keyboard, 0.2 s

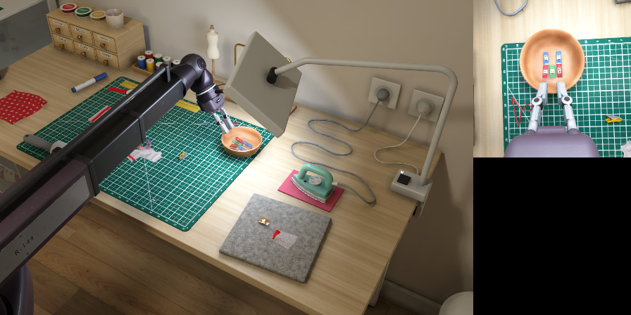R -24 885 1160, 48 83 -29, -52 0 -85, 14. Camera 943, 0 65 76, 100 0 0

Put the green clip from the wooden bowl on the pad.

> d5 f11 s4 i3 j6
